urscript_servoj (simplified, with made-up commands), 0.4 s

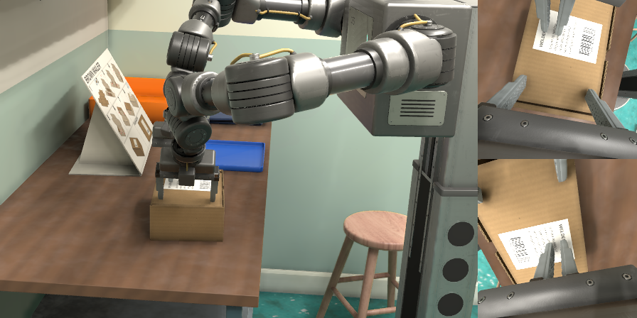R joints 98 -5 -115 81 -65 10 89, 527 10 97, 4 0 -100, 100 -4 4, 12. L joints 86 35 -102 105 -50 4 66, 503 113 94, 0 -48 -88, -100 5 -3, 100. Torso joints 743. Base. Camera 521 1539 653, -8 -94 -32, -100 8 4
right: servoj([1.7137, -0.0938, -2.0142, 1.4072, -1.1415, 0.1790, 1.5589])
right: rq_move(227)
left: servoj([1.5078, 0.6055, -1.7876, 1.8280, -0.8721, 0.0658, 1.1495])
left: rq_move(23)
set_torso([0.743])
set_base([0.000, 0.000, 0.0000])

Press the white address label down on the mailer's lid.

right: servoj([1.7082, -0.0852, -2.0097, 1.5226, -1.1310, 0.1251, 1.6566])
left: servoj([1.4971, 0.5899, -1.7960, 1.7943, -0.8786, 0.0926, 1.1430])
set_torso([0.741])
set_base([0.000, 0.000, 0.0002])
